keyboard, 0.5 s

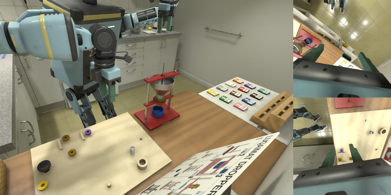R -125 314 465, 0 100 0, 71 0 -71, 45. L 107 139 889, 0 100 0, 49 0 87, 110. Base. Camera 488, 4 56 83, 100 -6 0

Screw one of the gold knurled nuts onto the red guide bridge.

R> a88 f64 s42 q4
